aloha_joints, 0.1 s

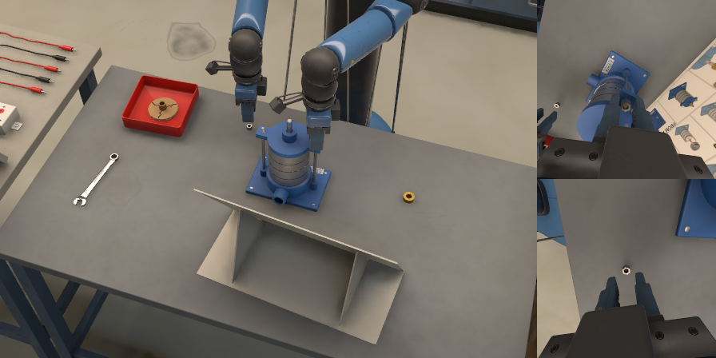R joints -13 -9 91 0 -82 -90, 364 -152 62, 0 0 -100, 97 23 0, 26. L joints -20 15 85 0 -100 130, 501 61 186, 0 0 -100, 94 34 0, 21. Torso joints 845. Base. Camera 1539 325 1426, -57 -21 -79, -32 95 -1
[-0.352, 0.264, 1.487, 0.000, -1.753, 2.268, 0.22, -0.222, -0.153, 1.589, -0.002, -1.438, -1.576, 0.28, 0.845, 0.000, 0.000, 0.000]

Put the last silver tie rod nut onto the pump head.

[-0.352, 0.265, 1.485, 0.000, -1.752, 2.308, 0.00, -0.222, -0.153, 1.589, -0.002, -1.438, -1.576, 0.28, 0.845, 0.000, 0.000, 0.000]
